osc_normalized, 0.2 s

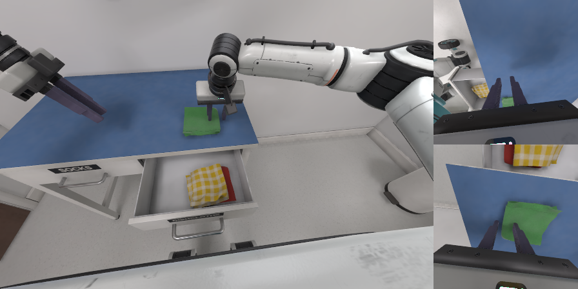R 562 -60 783, 37 2 -93, 2 100 3, 41. L 527 298 860, 3 -42 -91, 100 8 0, 25. Base. Head -7 52. Camera 145 -9 1147, 62 -7 -78, -12 -99 0

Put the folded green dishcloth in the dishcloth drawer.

[0.001, 0.000, -0.030, 0.000, 0.000, 0.000, 0.36, 0.000, 0.000, 0.000, 0.000, 0.000, 0.000, 0.60, 0.000, 0.000, 0.000, 0.000, 0.000]
